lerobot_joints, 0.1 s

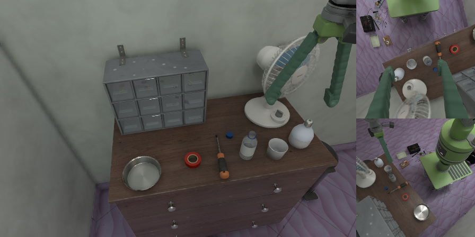R joints 5 33 90 0 57 -5, 670 -52 347, 0 1 -100, 1 100 1, 136. Torso joints 110. Camera 193 227 742, 70 10 -71, 9 -99 -5
{"j1.pos": 5.1, "j2.pos": 32.9, "j3.pos": 90.3, "j4.pos": 0.4, "j5.pos": 57.0, "j6.pos": -4.5, "grip.pos": 97, "t1.pos": 110.4}

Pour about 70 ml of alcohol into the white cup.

{"j1.pos": 6.3, "j2.pos": 33.6, "j3.pos": 90.3, "j4.pos": 3.2, "j5.pos": 57.0, "j6.pos": -3.3, "grip.pos": 68, "t1.pos": 110.4}
